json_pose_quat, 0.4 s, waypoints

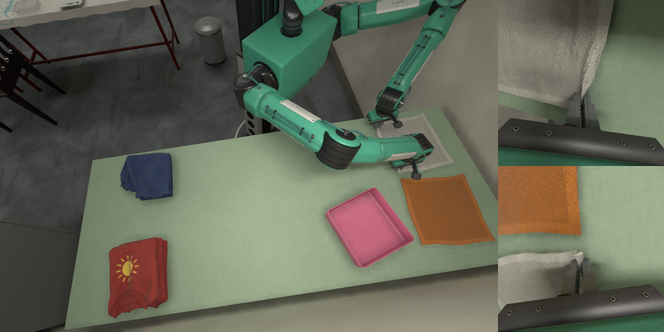R 674 47 15, 13 16 -98, -59 -78 -21, 7. L 494 172 14, 13 16 -98, -60 -77 -21, 4. Base. Camera 526 -647 947, -33 25 -91, 71 70 -6
{"right": {"position": [0.674, 0.047, 0.015], "rotation": [0.098, -0.943, 0.317, -0.034], "gripper": 0.007}, "left": {"position": [0.494, 0.172, 0.014], "rotation": [0.100, -0.941, 0.321, -0.037], "gripper": 0.004}, "base": [0.000, 0.000, 0.000]}

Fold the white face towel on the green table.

{"right": {"position": [0.673, 0.045, 0.024], "rotation": [0.099, -0.942, 0.317, -0.035], "gripper": 0.008}, "left": {"position": [0.493, 0.170, 0.025], "rotation": [0.101, -0.941, 0.321, -0.037], "gripper": 0.001}}
